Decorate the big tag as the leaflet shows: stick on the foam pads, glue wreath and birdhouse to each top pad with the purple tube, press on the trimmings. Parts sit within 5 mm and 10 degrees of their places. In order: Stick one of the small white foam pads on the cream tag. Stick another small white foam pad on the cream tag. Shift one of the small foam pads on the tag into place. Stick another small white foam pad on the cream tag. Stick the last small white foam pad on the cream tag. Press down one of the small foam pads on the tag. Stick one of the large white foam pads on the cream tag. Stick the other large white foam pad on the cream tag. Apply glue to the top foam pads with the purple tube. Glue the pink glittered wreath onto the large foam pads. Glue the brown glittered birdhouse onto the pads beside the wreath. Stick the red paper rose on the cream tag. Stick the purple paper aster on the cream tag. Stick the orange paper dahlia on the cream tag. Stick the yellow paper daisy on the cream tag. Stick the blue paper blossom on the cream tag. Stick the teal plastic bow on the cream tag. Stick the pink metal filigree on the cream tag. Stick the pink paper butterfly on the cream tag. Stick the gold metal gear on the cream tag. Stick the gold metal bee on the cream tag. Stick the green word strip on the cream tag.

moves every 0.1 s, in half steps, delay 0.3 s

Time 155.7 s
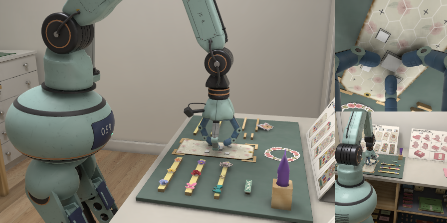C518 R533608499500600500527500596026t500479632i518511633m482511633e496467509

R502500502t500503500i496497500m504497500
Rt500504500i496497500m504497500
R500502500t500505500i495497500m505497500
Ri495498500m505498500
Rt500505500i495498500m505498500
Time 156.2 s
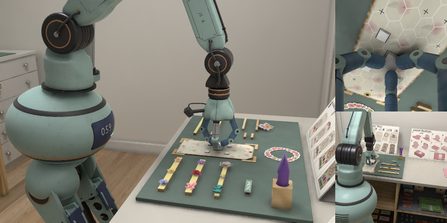C518 R533608499500600500527500596013t500484633i512506633m488507633e496467509

R500504500t500505500i495497500m505497500
R500508502t500505500m504497500
R500510502t500505500
R500514500t500502498i496499497m504498497
Rt500505496i492496495m507496495
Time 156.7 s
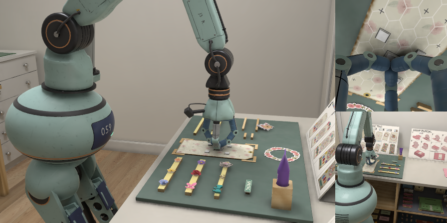C518 R533609499500600500527500596000t500491633i507503634m493504634e496468509

Rt500507495i489494492m511494492
Rt500508495i488494492
hold
hold
hold
hold
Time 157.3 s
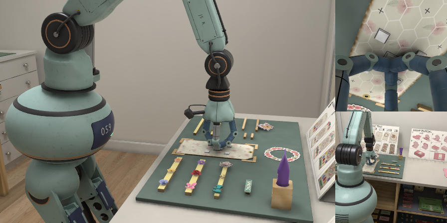C518 R533609499501600500527500596000t500492632i505502632m494504632e496468509

R498504500t500505496i493497494m508495494
R498496500t500494500i504503499m496502499
R498492500t500482501i517511500m484509500
R500486500t500480501i521513501m480512501
R502476498500504500500t500484500
R503464494500510500500t500492500
R505450485500522500500t500497500i503502500m496502500
R508442475500532500500
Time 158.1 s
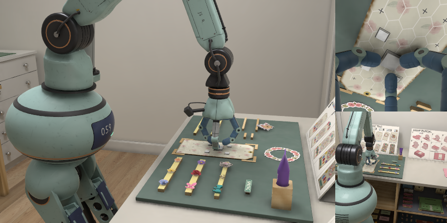C518 R533606499500600500529500596039t500472633i524514632m477513633e494466509

R511442465500534502500
R514446456500536502500
R517452450500536500500
R519456446500536500500
R518460442500536500500
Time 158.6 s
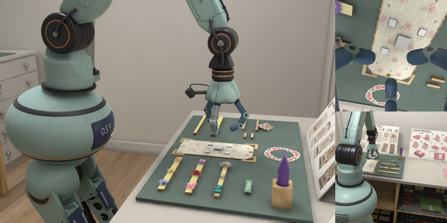C518 R536590490500600500557500582046t500469633i527516632m473515633e487459508

R520464440500536500500
R520468440500534500500
R520470438500534500500
R522474436500536500500
R522478436500536500500
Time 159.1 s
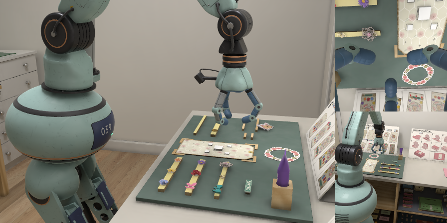C518 R542580473500600500581500559046t500469633i527516632m473515633e484458502

R522482434500536500500
R522482434498534500500
R522486434498534500500
R522488434500536500500
R523492431500536498500
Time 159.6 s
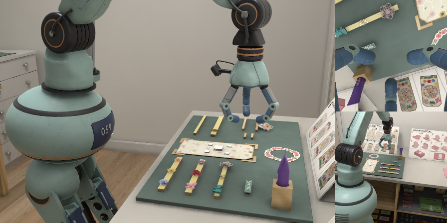C518 R547574457500600500595500532046t500469633i527516632m473515633e485463495

R523496431498534498500
R523500431498536500500
R522506434500536500500
R522512434500534498500
R520518438500532498500
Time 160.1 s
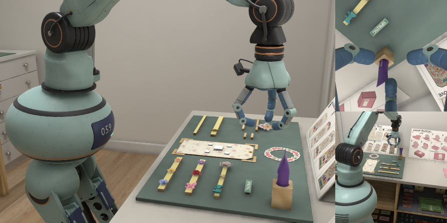C518 R553572439500600500600500498046t500469633i527516632m473515633e489473485

R515518452498524500500
R509514471498514500500
R505508487
hold
hold
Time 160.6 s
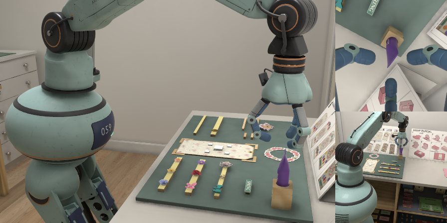C518 R557576424500600500596500473046t500469633i527516632m473515633e493487477

R500506500
R502514500
R502524500
R502534500
R500544500
R500550502
